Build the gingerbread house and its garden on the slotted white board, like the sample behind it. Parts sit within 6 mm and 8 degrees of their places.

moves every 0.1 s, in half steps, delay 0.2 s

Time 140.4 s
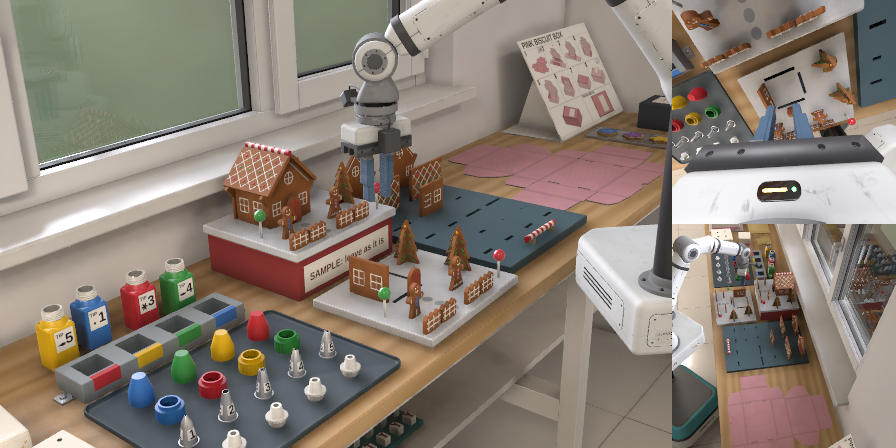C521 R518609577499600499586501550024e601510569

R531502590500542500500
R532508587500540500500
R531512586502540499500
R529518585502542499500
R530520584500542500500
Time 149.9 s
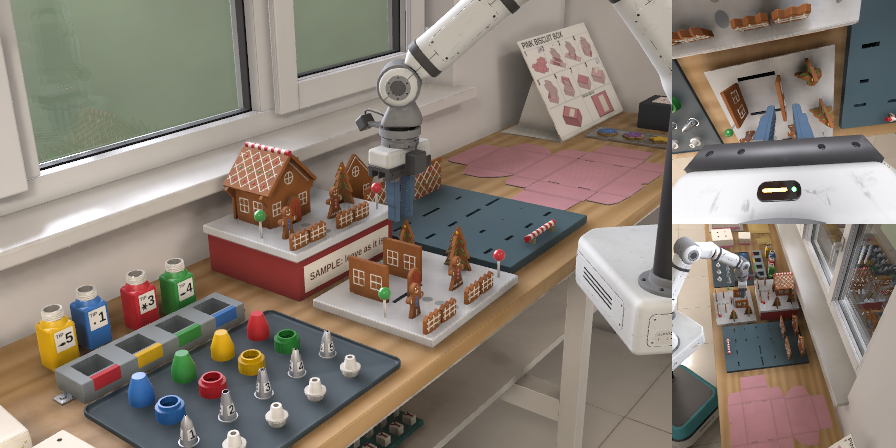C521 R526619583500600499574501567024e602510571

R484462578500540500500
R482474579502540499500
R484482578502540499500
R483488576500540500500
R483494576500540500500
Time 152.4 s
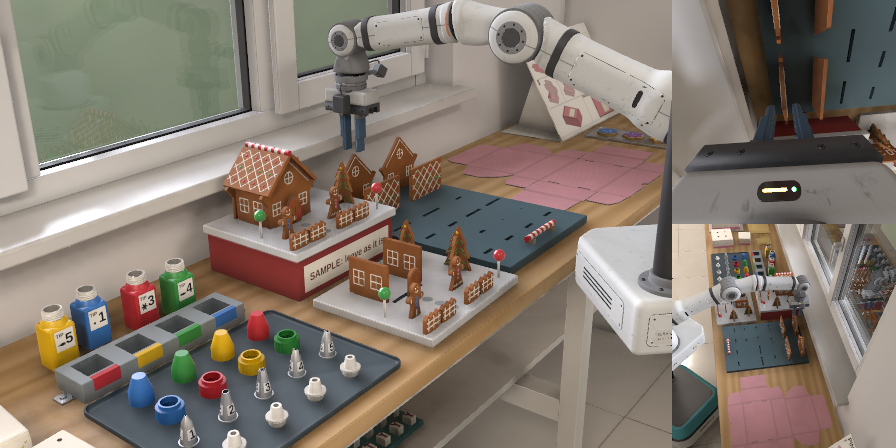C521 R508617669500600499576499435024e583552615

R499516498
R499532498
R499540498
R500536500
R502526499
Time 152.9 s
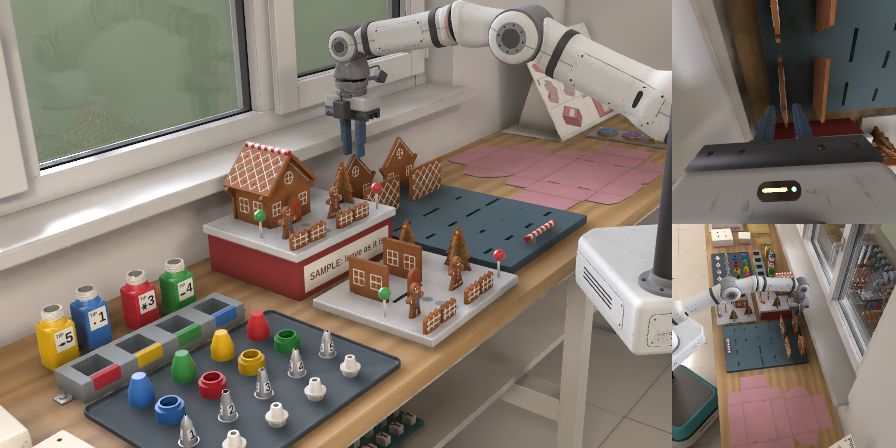C521 R507622668500600499576499436024e582553615

R502516499
R500506500
hold
hold
hold
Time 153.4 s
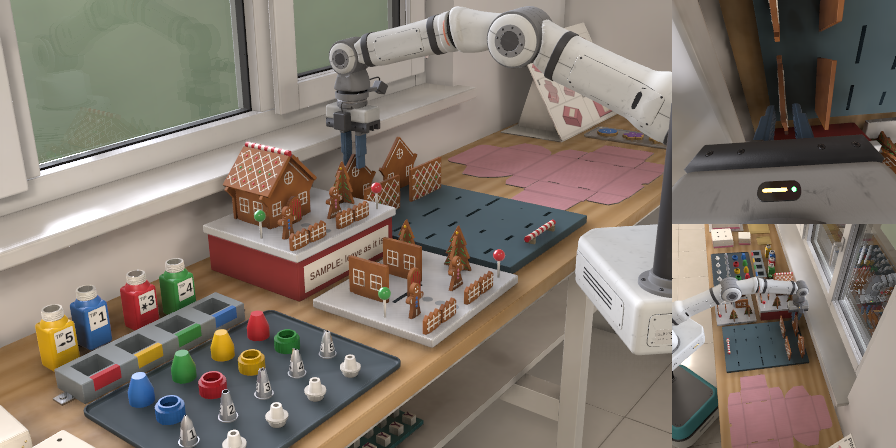C521 R507626668500600499576499436024e582553616

R500498500500500500483
hold
R500500500
hold
hold
hold
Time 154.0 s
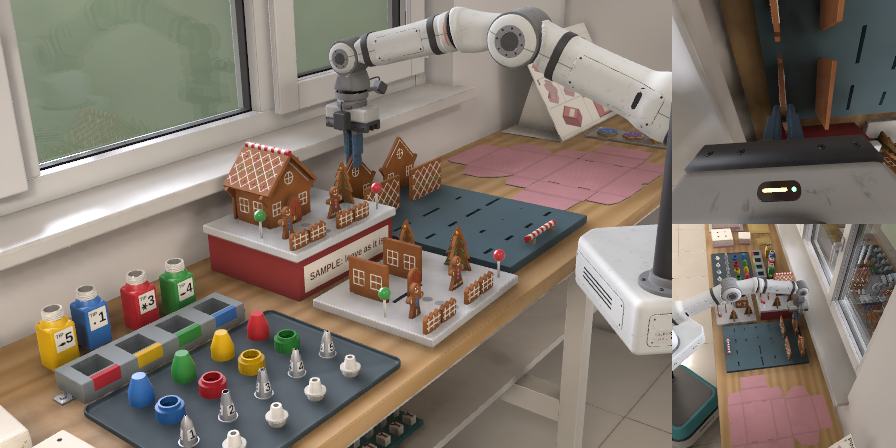C521 R507626668500600499576499436007e582554616

R500490500500500500497
R502472499
R503442496
R510414492
R522402481
R540404469
R558420452500498500500
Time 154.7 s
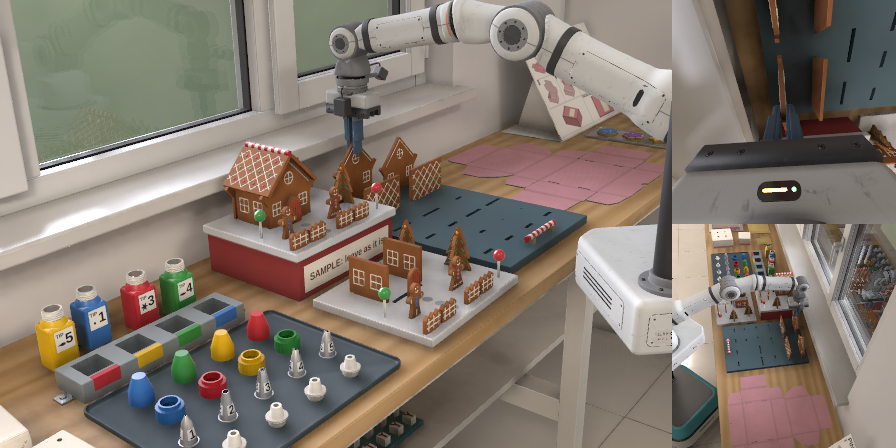C521 R509613667500600499576500436006e585546613

R574444439
R582466429
R583480422500500500500
R576486414
R566488404
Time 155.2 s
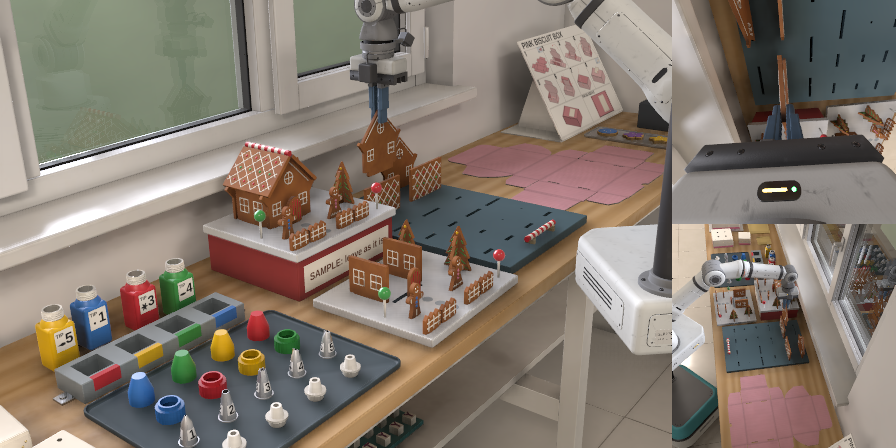C521 R525598653500600500577500436006e602519600

R548488396
R530488390
R509490388499498498500
R492490386
R473490389
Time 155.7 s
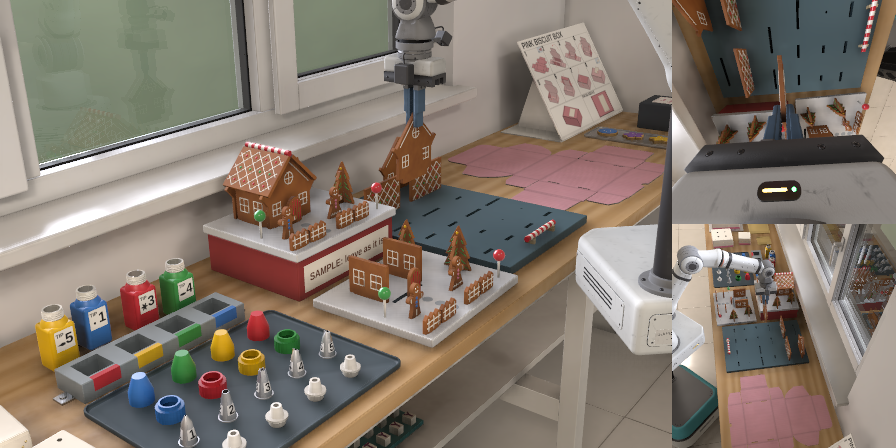C521 R538596627500600500577500436006e615505585

R459490392
R447490397
R439492401
R433494404
R429500409499498503500
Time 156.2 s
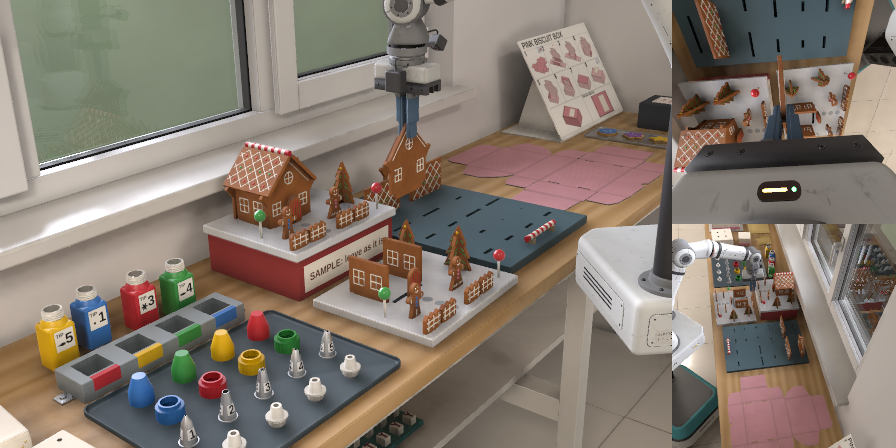C521 R529593600500600500578500437006e611505575

R432516414
R439542422
R455570443
R475592471
R491594491
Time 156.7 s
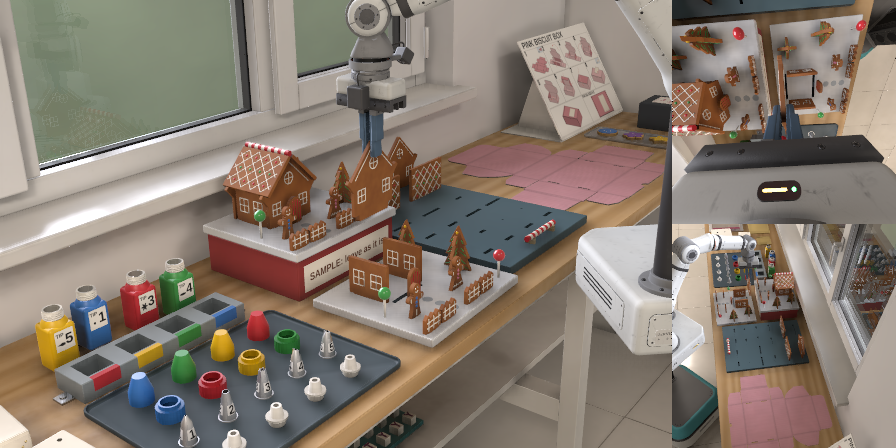C521 R512598579500600500578500438006e598512568

R499584498
R502564499
R503544501500500500500
R501528502
hold
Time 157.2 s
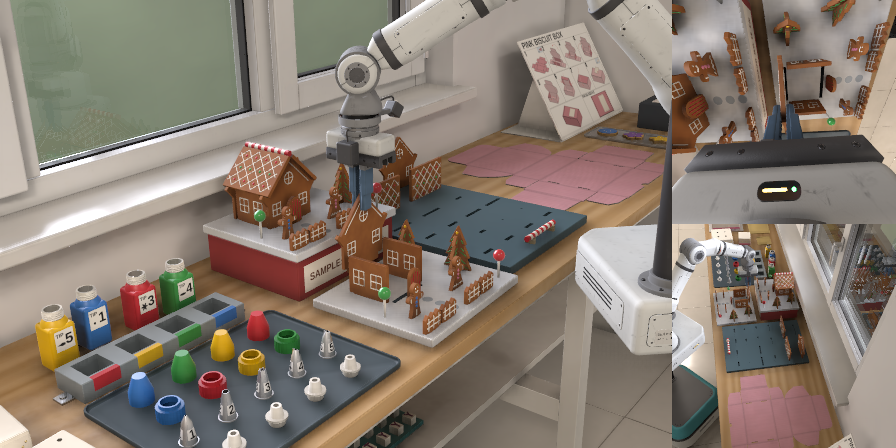C521 R510619576500600500578500437006e591518569

hold
hold
hold
R503502496
R506506494
R506510494
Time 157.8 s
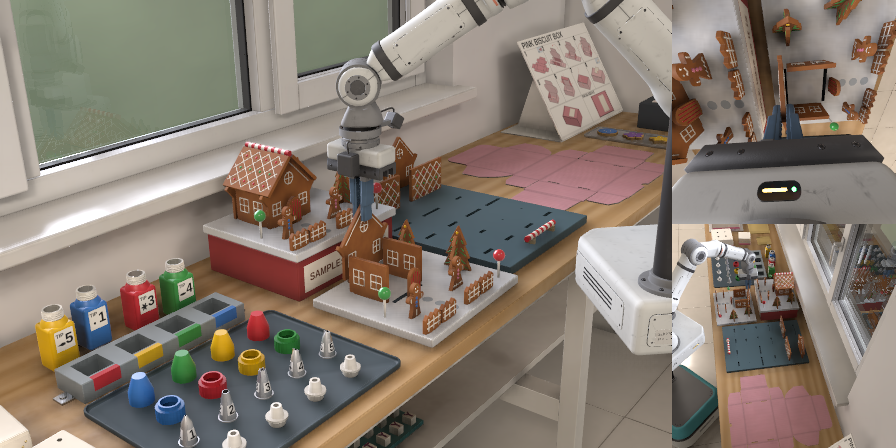C521 R510621577500600500578500437006e590518569

R504514498
R500516500
R500516500
R500512500
R500508500
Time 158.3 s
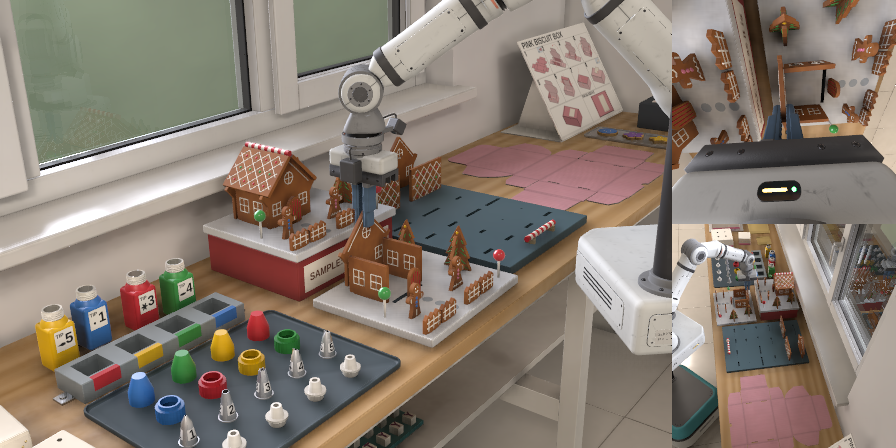C521 R510624576500600500578500437006e590519568

R500504500
hold
hold
R500500500500500500518
hold
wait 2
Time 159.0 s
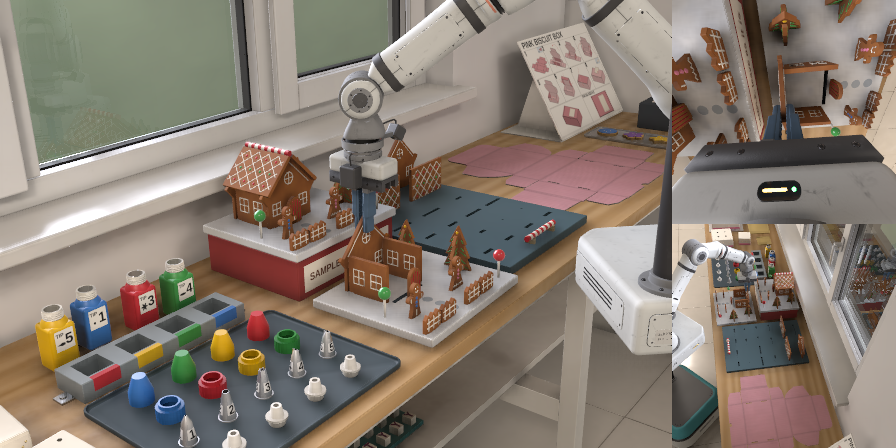C521 R510626576500600500578500437006e589520568

hold
hold
R500490500
R500472500
R501444502
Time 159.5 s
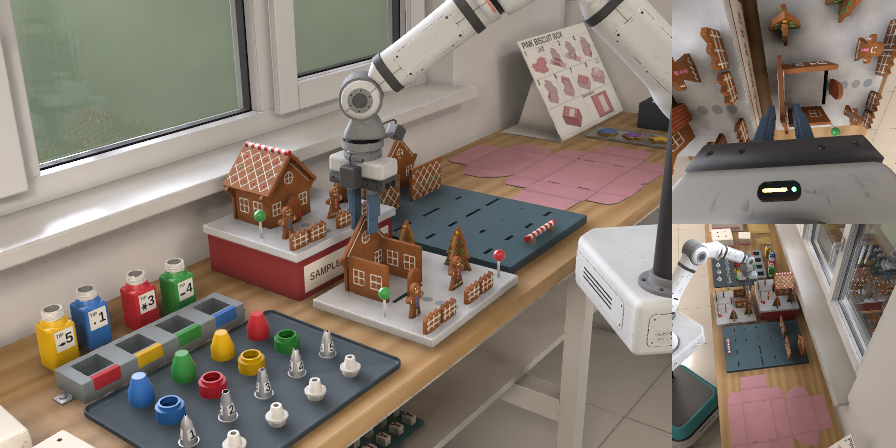C521 R510626576500600500578500437024e589519568

R501420506
R503406521
R506402540
R512412562
R515428581
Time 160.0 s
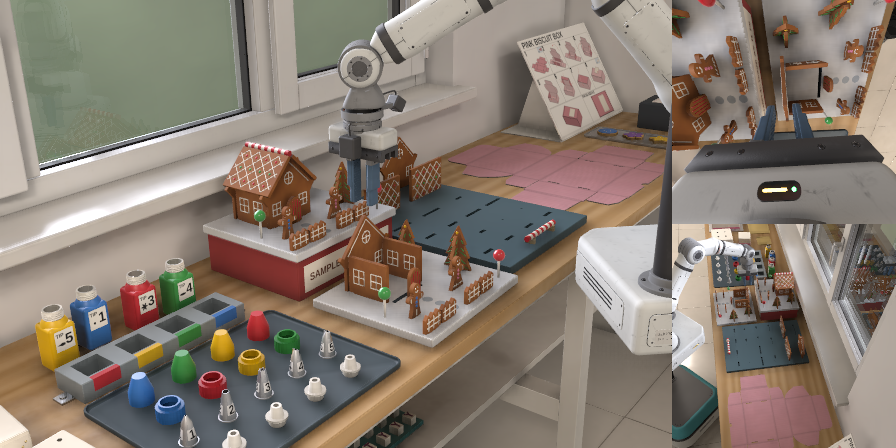C521 R511609578499600500578500437024e596513570

R517452596
R518468607
R520484610
R519494613500502500500
R518504611
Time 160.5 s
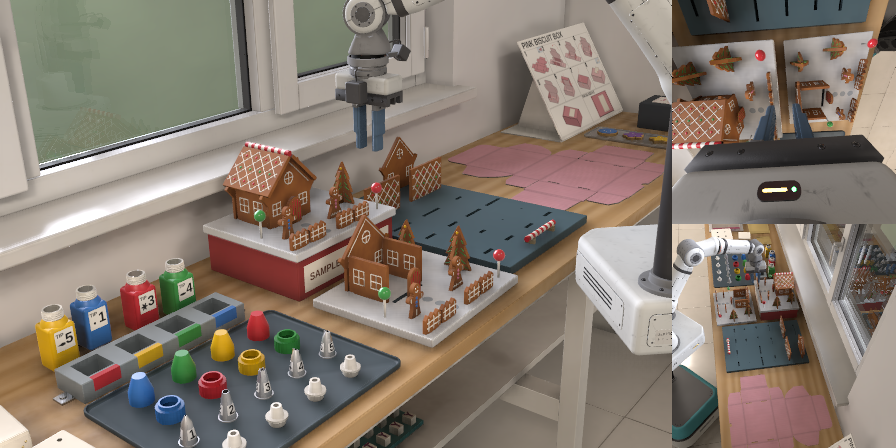C521 R515595601499600499578500437024e601511579

R518508611
R520514610
R521518612
R520522610502502499500
R520524610
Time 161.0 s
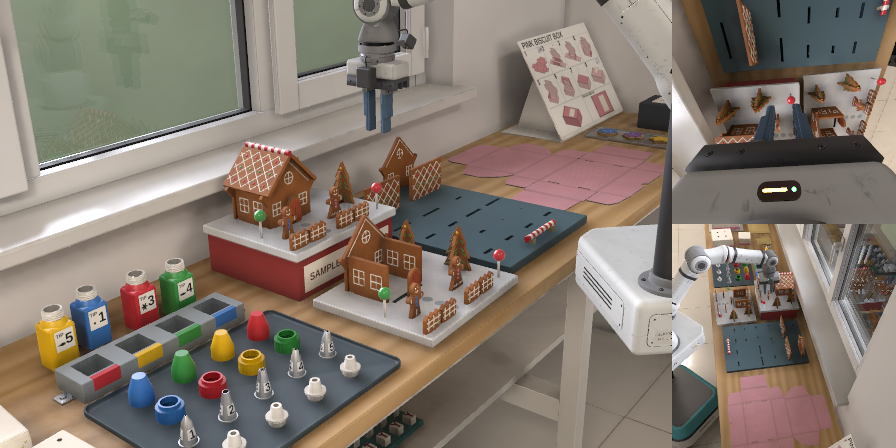C521 R520596629499600499578500437024e601515591

R519524608
R519524608
R519526608500500500500
R519526608
R521528607
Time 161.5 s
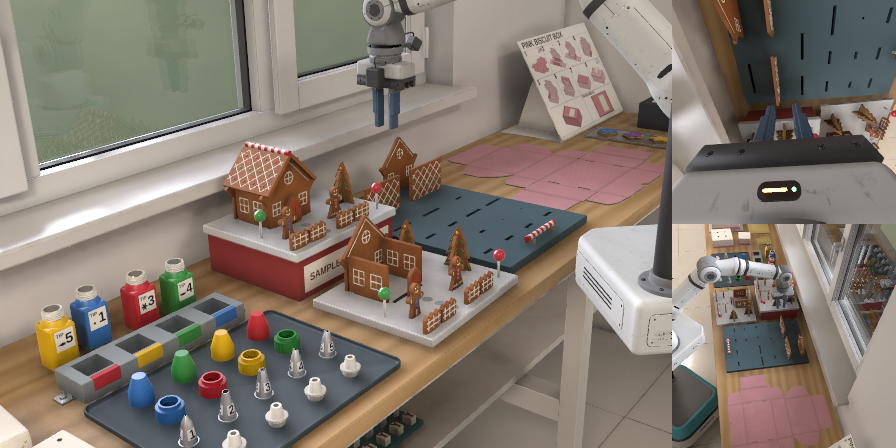C521 R525602657500600499577500436024e598524606

R520528606
R519530604
R518532602
R516532592502502499500
R514528575
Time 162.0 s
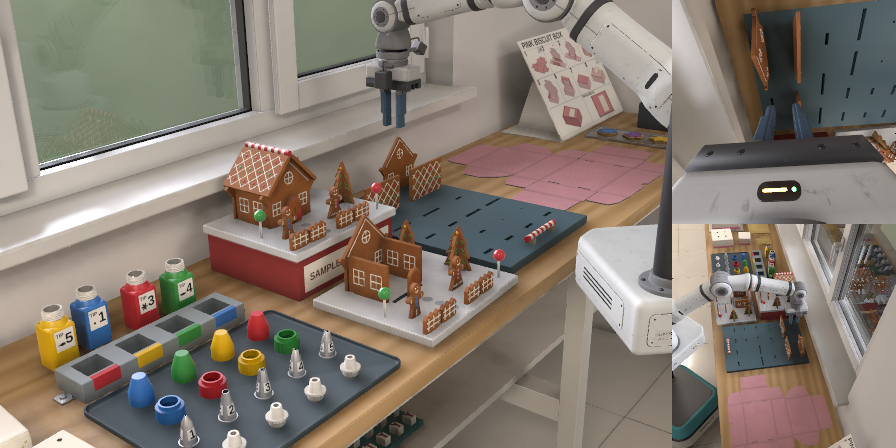C521 R530609684500600499577500436024e596540622

R508526552
R506524531500500500500
R502518515
R501508506
hold
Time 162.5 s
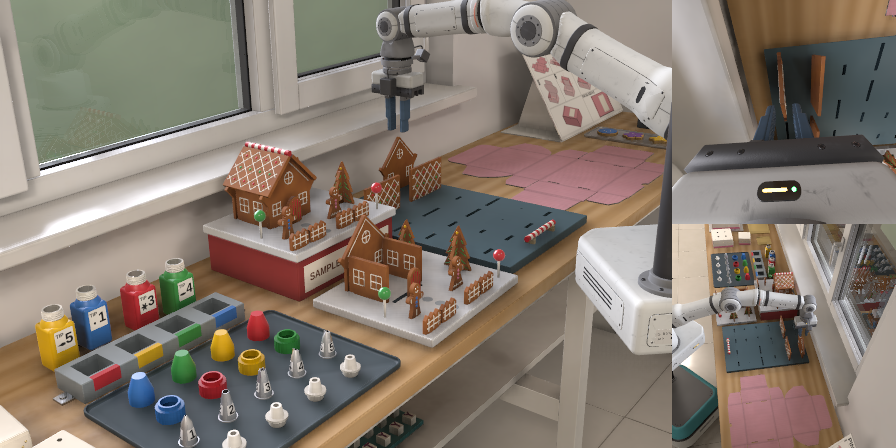C521 R533616699500600499577499436024e595554631

hold
hold
R499516498
R501530497
R501540497
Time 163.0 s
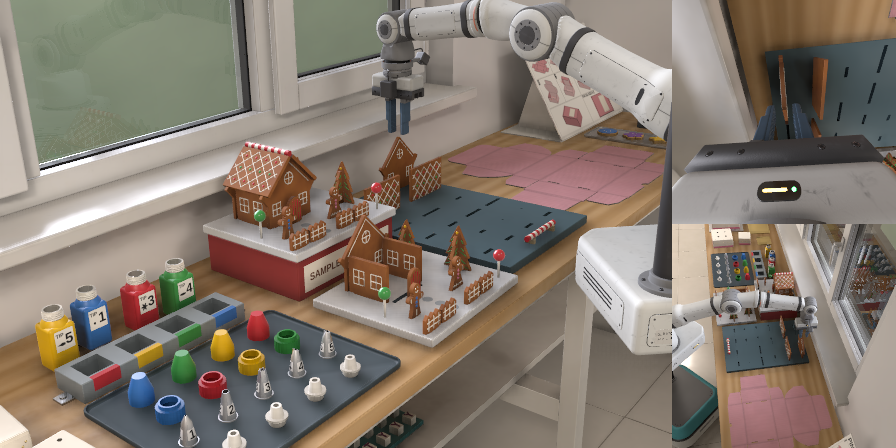C521 R533618699500600499576500436024e595554631

R499536498
R499528498
R500516500
R500506500
hold
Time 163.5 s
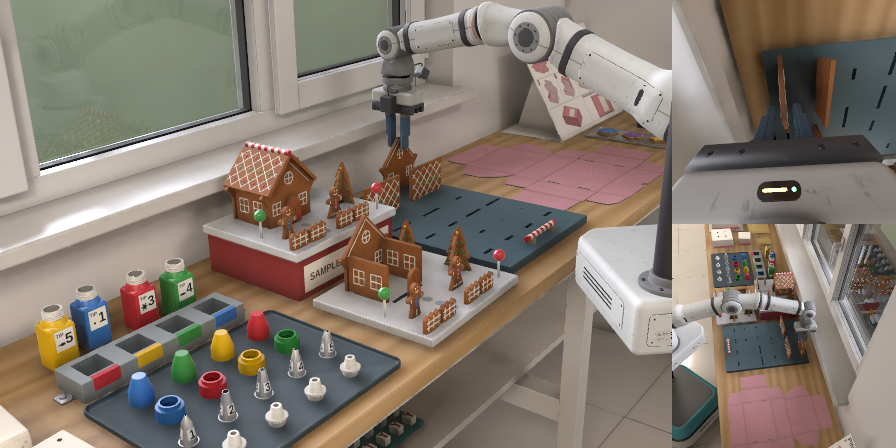C521 R533626699500600499576499436024e595555631

hold
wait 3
R502500499501500502483
hold
hold
hold
